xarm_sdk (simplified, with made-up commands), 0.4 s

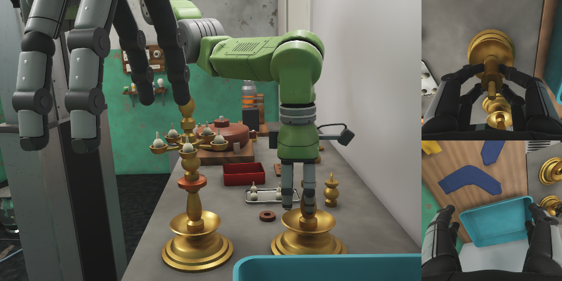R 385 -513 342, 0 0 -100, 0 100 0, 126, tips 18 -74 147, 18 74 147, -18 74 147, -18 -74 147. L 482 -129 93, 1 -1 -100, 8 -100 1, 20, tips 19 17 144, 18 -19 144, -18 -4 145, -18 4 144. Base. Camera 540 -766 391, -31 91 -27, 95 31 -6
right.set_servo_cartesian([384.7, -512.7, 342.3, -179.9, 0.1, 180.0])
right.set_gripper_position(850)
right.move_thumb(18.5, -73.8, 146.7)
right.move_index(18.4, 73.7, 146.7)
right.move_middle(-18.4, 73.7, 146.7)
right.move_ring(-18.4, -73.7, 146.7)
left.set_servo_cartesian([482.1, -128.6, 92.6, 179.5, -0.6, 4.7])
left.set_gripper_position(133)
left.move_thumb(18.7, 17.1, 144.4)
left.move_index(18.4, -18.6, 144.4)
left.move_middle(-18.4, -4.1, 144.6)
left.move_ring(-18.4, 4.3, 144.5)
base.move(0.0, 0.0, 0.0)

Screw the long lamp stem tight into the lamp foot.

right.set_servo_cartesian([385.8, -513.0, 341.8, -179.9, 0.0, 180.0])
left.set_servo_cartesian([482.7, -128.7, 91.7, 179.5, -0.6, 4.7])
left.set_gripper_position(32)
left.move_thumb(17.7, -24.8, 115.5)
left.move_index(18.4, 36.6, 95.9)
left.move_middle(-18.4, 45.7, 88.9)
left.move_ring(-18.4, -45.6, 89.8)
base.move(0.1, 0.0, 0.0)
